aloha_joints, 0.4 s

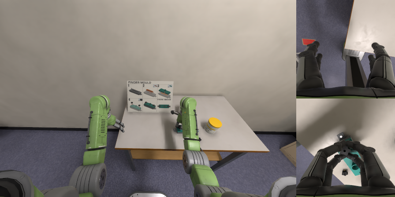R joints 5 13 32 70 115 154 138, 553 -238 59, 0 0 -100, 89 -46 0, 0, tips 19 -4 145, 18 6 144, -18 7 145, -18 -4 145. L joints 8 -25 92 49 112 157 -156, 467 251 138, 0 0 -100, 16 -99 0, 126, tips 18 74 147, 18 -74 147, -18 -74 147, -18 74 147. Torso joints 737. Base. Camera 117 1 741, 74 1 -67, 2 -100 0
[0.137, -0.431, 1.607, 0.850, 1.958, 2.737, -2.731, 1.00, 0.018, 0.074, 0.147, 0.018, -0.074, 0.147, -0.018, -0.074, 0.147, -0.018, 0.074, 0.147, 0.085, 0.226, 0.556, 1.223, 2.012, 2.680, 2.402, 0.00, 0.019, -0.004, 0.145, 0.018, 0.006, 0.144, -0.018, 0.007, 0.145, -0.018, -0.004, 0.145, 0.737, 0.000, 0.000, 0.000]

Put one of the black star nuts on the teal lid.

[0.137, -0.432, 1.608, 0.850, 1.958, 2.737, -2.732, 1.00, 0.018, 0.074, 0.147, 0.018, -0.074, 0.147, -0.018, -0.074, 0.147, -0.018, 0.074, 0.147, 0.085, 0.225, 0.555, 1.224, 2.016, 2.676, 2.399, 0.17, 0.018, -0.020, 0.146, 0.018, 0.020, 0.146, -0.018, 0.020, 0.146, -0.018, -0.020, 0.146, 0.737, 0.000, 0.000, 0.000]
